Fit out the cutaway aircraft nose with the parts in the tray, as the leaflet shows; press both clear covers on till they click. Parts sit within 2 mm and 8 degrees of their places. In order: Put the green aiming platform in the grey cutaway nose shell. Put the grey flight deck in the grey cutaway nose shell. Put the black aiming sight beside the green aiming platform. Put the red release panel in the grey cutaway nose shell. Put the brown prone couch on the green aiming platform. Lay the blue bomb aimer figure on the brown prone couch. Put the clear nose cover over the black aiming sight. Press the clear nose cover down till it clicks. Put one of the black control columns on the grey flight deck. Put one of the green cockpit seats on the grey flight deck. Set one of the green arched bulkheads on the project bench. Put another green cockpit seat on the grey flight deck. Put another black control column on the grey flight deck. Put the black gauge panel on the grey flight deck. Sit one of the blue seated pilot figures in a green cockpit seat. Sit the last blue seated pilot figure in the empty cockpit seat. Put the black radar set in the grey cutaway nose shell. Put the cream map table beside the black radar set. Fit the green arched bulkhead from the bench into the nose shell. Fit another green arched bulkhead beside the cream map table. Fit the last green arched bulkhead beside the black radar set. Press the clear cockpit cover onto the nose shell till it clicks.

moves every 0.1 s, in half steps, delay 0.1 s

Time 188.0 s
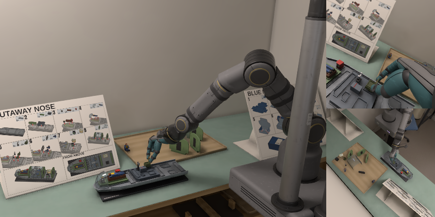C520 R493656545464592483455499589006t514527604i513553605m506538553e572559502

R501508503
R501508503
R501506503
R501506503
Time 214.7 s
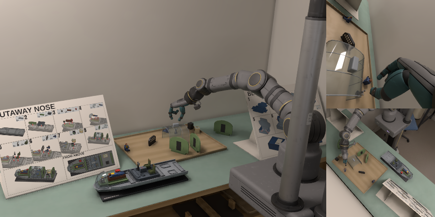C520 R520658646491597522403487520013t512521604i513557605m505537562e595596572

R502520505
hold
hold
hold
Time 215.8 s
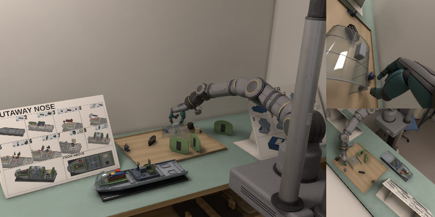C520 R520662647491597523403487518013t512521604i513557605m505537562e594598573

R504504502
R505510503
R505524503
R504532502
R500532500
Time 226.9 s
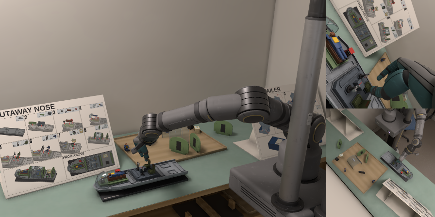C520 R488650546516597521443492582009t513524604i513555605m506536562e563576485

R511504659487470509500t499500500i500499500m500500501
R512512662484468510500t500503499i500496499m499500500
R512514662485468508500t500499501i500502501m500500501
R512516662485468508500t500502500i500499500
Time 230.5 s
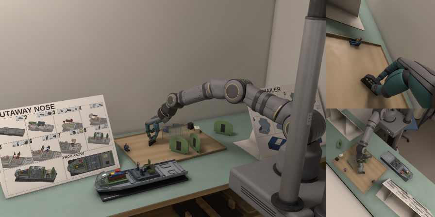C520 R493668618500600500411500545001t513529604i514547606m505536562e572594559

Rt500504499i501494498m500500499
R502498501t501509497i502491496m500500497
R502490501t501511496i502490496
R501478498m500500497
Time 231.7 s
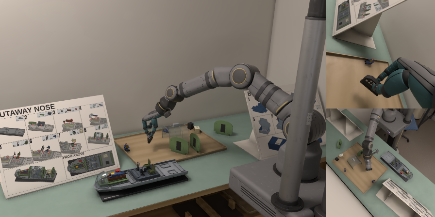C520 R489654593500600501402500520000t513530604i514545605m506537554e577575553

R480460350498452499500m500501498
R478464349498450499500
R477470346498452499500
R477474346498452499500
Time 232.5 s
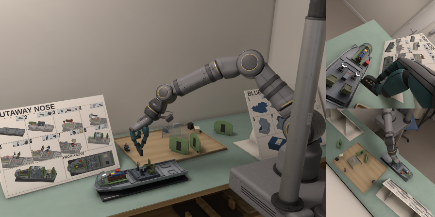C520 R481646542500600500406500465000t513530604i514545605m506538553e576567544

R492532434500478500500
R494540462
R498542486
R500534496498498499500
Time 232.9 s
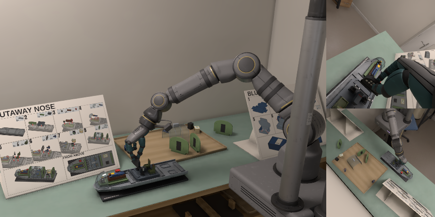C520 R480652533500600500410500456000t513530604i514545605m506538553e572570544

R502520501
hold
hold
hold
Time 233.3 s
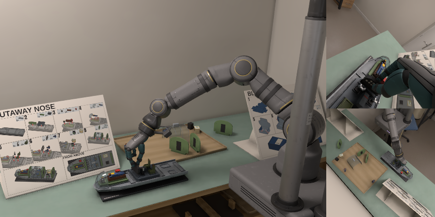C520 R480655533501600500411501455000t513530604i514545605m506538553e571572544

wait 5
R505500504496508507500
R506504505494516513500
R506506505494516513500
R504506502
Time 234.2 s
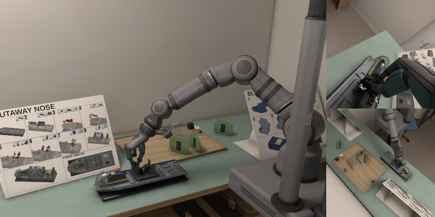C520 R480655533496600498408496460000t513530604i514545605m506538553e573571546

R499506502
R500506500
R499506502
R501506503
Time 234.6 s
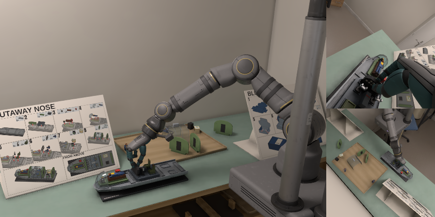C520 R480657533494600497408494462000t513530604i514545605m506538553e573572547

hold
hold
hold
hold
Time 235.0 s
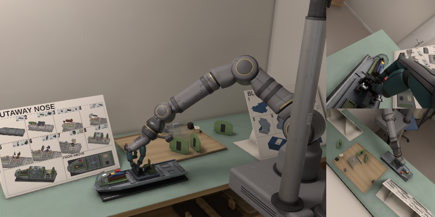C520 R480657533494600497408494462000t513529604i513546606m506538553e573572547

Rt501506498i501494498
Rt500501500i500499500
Rt500499500i500501500
Rt500498500i500501500
Rt500498500i500502500
Rt500497500i500503500
Rt500495500i499507499m500499502
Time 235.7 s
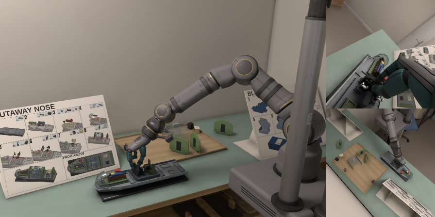C520 R480658533494600497408494462004t512526604i514549606m506538553e573572547

Rt500497500m500500504
Rt500499500m500499507
hold
Rm500501503
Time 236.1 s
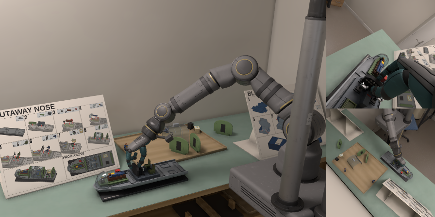C520 R480657533494600497408494462009t512524604i513554605m506536559e573572547

Rm500500502
Rm500500502
R502496501m500499503
R502494501
R502486501
R503476504500502500500
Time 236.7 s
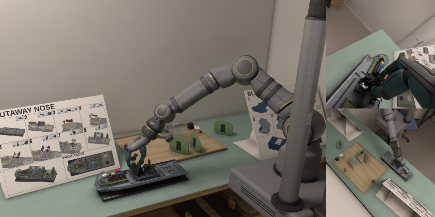C520 R480657533494600497408494462008t513524604i513554605m506536562e573572547

R505468513500506500500
R510466529498514499500t500496500i500504500
R515470552495526497500
R522476573492540498500
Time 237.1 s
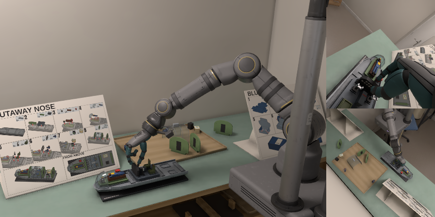C520 R481652536495600497406494467011t512523604i513556605m506536562e576568546

R528480598490552497500
R534486612490560497500
R537488625487566498500
R538490626487568498500
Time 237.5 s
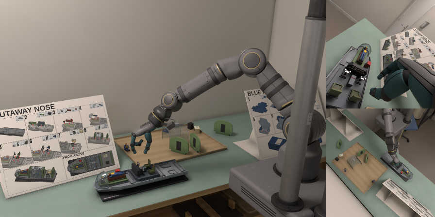C520 R486649555494600492400495502014t512521604i513558605m506536562e580564545

R539492629487570500500
R539494629488568501500
R539494629487568503500
R539496629489568504500
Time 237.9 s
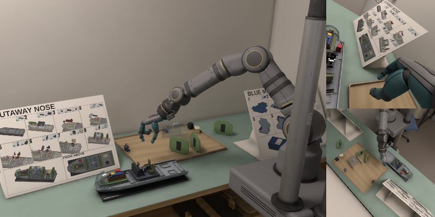C520 R492648577490599487410496542014t512521604i513558605m506536562e582562545

R540500627488570505500
R540502627490570506500
R540504627489570508500
R540504627491568509500
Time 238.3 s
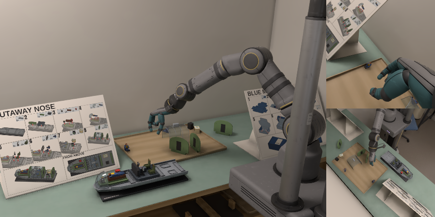C520 R498648596482597486431497572014t512521604i513558605m506536562e579564544

R540506627493568510500
R538510626495568511500
R538512626495568511500
R539516624497568512500
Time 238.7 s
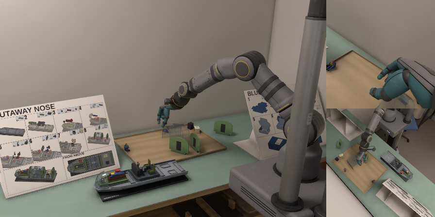C520 R505650620470595492470499595014t512521604i513558605m506536562e572571545

R540522622497568512500
R538526614499566511500
R532532603499558511500
R526538584500548509500
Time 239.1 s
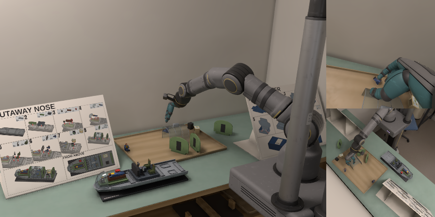C520 R510653639463593502504500600014t512521604i513558605m506536562e565586548

R519544561501534507500
R512544539503522504500
R506538519
R505528509
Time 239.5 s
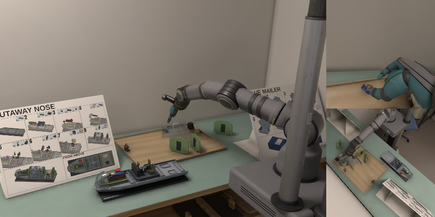C520 R513660649461592509524500597014t512521604i513558605m506536562e565598553

R504516502
hold
hold
hold
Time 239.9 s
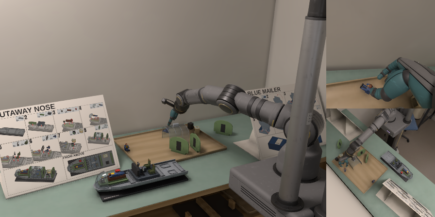C520 R513663650461591510525500597014t512521604i513558605m506536562e565600553

R500498500
hold
R500500500
R499504502
R496510503499502502500
R495520502
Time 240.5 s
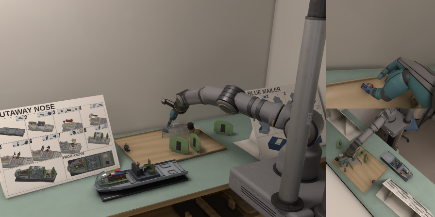C520 R513664650461591510525500597014t512521604i513558605m506536562e565601554

R495530502
R497534501
R499534502
R502526501
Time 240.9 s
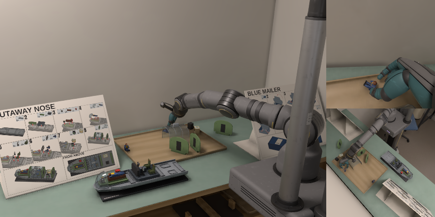C520 R512669650460591510526500597014t512521604i513558605m506536562e566606555

R502516501t500504500i500497500
R502508501i500496500
R500504500t500504500
Rt500503500i500496500
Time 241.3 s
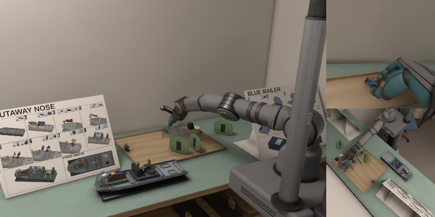C520 R512671650460591510526500597009t513524604i513555605m506536562e566608555

Rt500503500i500496500
Rt500503500i500496500
Rt500503500i500496500
Rt500501500i500499500
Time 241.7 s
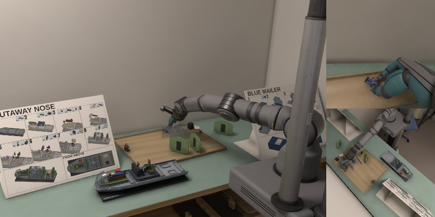C520 R512671650460591510526500597005t513527604i513552605m506536562e566608555

Rt500503499i500497499m500500499
Rt501507498i501493498m500500498
R502496501t501509497i502491497m500500497
R502488501t501509497i502491497
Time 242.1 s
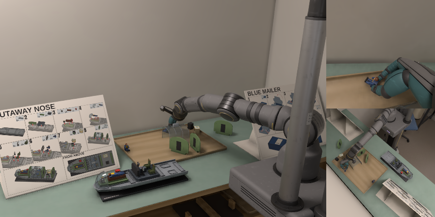C520 R512671650460591510526500597003t513528604i513550605m506536561e566608555

R503474499m500500497
R502454496m500500497
R498440490502498501500
R496430476502494501500m500500497
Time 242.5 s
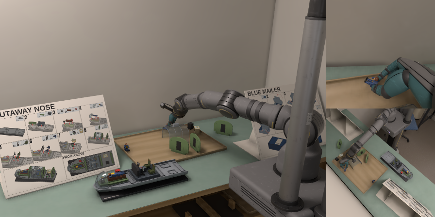C520 R512665650460591510526500597003t513528604i514550605m506536557e565603554

R492428454500490500500e479416447
R486426424500484500500t501509498i501491497m500500497e480398432
R480432396498480499500e487392418
R476440372498476499500m500501498e501386411
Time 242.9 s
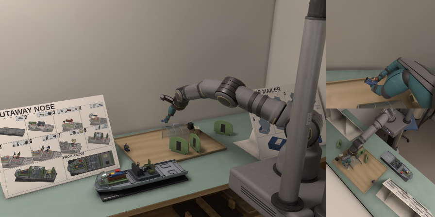C520 R509653639459591508518499598003t513528604i514550605m506536554e562586543

R473452360498474499500e512394412
R472462353498472499500
R471470350500472500500
R469478349499470497500
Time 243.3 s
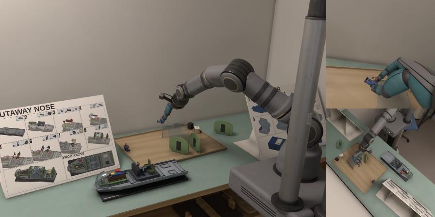C520 R504645610458591500500499600003t513528604i514550605m506537553e565569528

R469484349499470497500
R469490349498470499500
R469494349500470500500
R469500349500470500500
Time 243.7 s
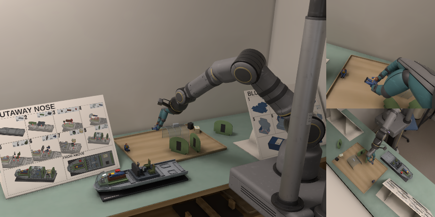C520 R499644587459591494484499599003t513528604i514550605m506537553e570560516

R471506350498470499500
R470514352498472499500
R471522359498474499500
R473530373500476500500
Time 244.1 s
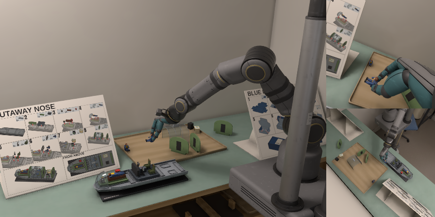C520 R493646558462591487466500594003t513528604i514550605m506537553e573558504

R479536394498478499500
R486542424498484499500
R491542451498490499500
R496538476t502510497
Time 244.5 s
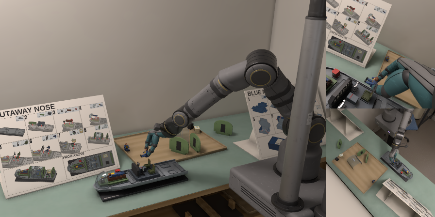C520 R491652545464592483458500591003t513528604i514550605m506537553e572560499

R500528491499498502500
R500516500
R501506503
hold
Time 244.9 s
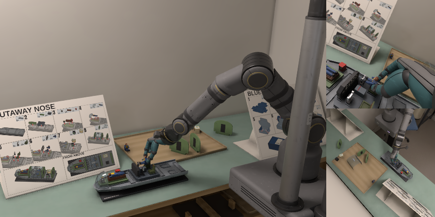C520 R490656544463591482457500590003t513528604i514550605m506537553e570561500

hold
R505498504
R507500504
R509500504502500501500
R509502504
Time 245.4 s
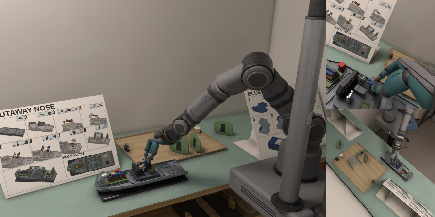C520 R491657544463591483457500590003t513528604i514550605m506537553e570561500

R505502503
R503504504
R501506503
R501506503
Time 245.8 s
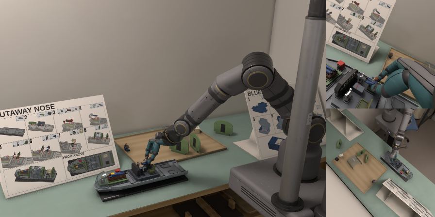C520 R492657545463591483457499590003t513528604i514550605m506537553e570561501

R501506503
R501506503
hold
R502502501
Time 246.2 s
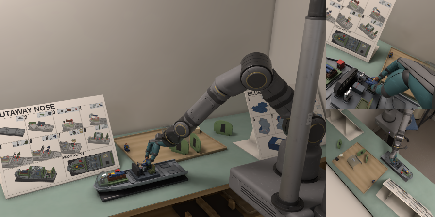C520 R491658545463591483457499590003t514528604i514550605m506537553e570561501

hold
Rt501506498i500494498
Rt501503499i500497499
Rm500500501
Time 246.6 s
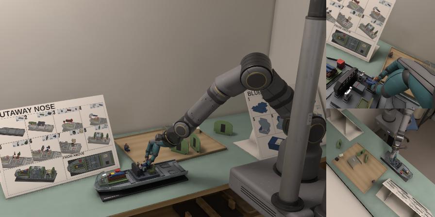C520 R492658545463591483457499590004t514528604i513550605m506537553e570561501

Rt500502500i500498500
Rt500501500i500499500m500500499
Rt500499500i500501500m500500499
hold
Rt500498500i500502500
Rt500497500i500503500
Rt500495500i500506500m500500503
Rm500500505
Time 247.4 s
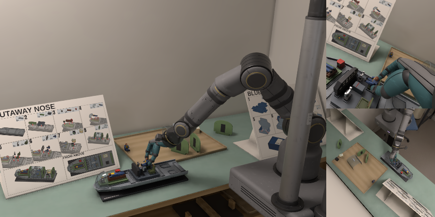C520 R492659545463591483457499590010t514524604i513555605m506537553e570561501

Rt499497500m499500506
Rt499498500m499500505
Rm500500504
Rm500499503
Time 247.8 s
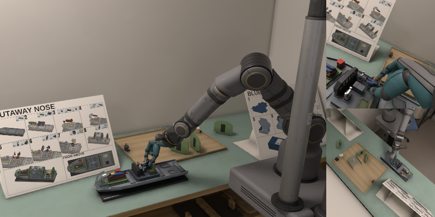C520 R492659545463591483457499590014t513521604i513558605m505537559e570561501

Ri499500500m500500502
R501498503
R501494503m500500501
R501486503
R500472500
